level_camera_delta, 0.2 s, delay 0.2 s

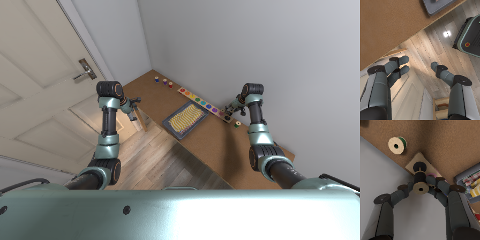R 344 632 494, -3 97 23, -99 0 -11, 23, tips 0 -20 145, 12 20 147, -12 19 147. L -264 559 418, 6 97 22, 25 20 -95, 44, tips 0 31 146, 12 -30 146, -12 -30 147. Base. Head 0 56. Camera 732, 0 83 56, 100 0 0

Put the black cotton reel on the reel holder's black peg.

R501503500500500500485t500507498i500493498m500495498 L500500500t500501500i500500500m500500500 B500500500
